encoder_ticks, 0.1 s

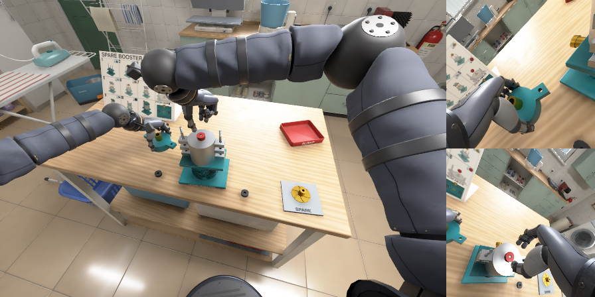R joints 110 6 -101 91 77 -98 115, 541 18 255, 0 0 -100, 84 -55 0, 37, tips 15 21 124, 24 73 125, 6 73 125, -10 40 66, -21 39 60. L joints 80 41 -92 77 81 -42 5, 664 192 72, 0 0 -100, -84 54 0, 81, tips 15 0 124, 22 -96 126, 4 -97 125, -13 -92 122, -27 -92 108. Torso joints 756. Base. Head -6 48. Camera 130 -8 586, 67 -7 -74, -11 -99 0
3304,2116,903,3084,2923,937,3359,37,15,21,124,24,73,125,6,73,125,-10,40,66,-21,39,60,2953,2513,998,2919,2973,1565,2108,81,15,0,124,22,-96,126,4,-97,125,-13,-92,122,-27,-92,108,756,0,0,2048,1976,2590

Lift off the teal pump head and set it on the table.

3304,2118,902,3090,2921,937,3363,37,15,21,124,24,73,125,6,73,125,-10,40,66,-21,39,60,2934,2505,985,2900,2980,1595,2087,66,16,-34,122,21,-77,127,4,-85,125,-12,-87,122,-27,-92,108,756,0,0,2048,1977,2590
